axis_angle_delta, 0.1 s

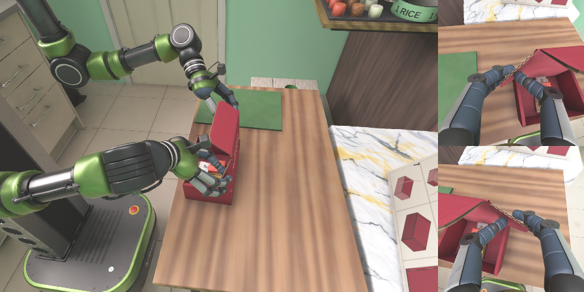R 601 -49 168, 72 17 -68, 24 -97 1, 17, tips 0 -15 145, 12 11 146, -12 29 147. L 600 179 167, 72 -17 -68, -23 -97 0, 5, tips 0 13 144, 12 -2 144, -12 -16 147. Base. Camera 641 -389 663, -9 65 -75, 99 13 -1

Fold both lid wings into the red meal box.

right position: -0.5 0.5 0.0; rotation: 0.02 -0.02 -1.00 14.7; gripper: 1.6; thumb: 0.0 -0.2 0.0; index: 0.0 -0.5 0.0; middle: 0.0 -0.1 -0.1
left position: -0.5 -0.5 0.1; rotation: 0.00 -0.03 1.00 15.0; gripper: 0.0; thumb: 0.0 -1.9 -1.0; index: 0.0 1.1 -0.6; middle: 0.0 2.1 -0.9
base: 0.0 0.0 0.0
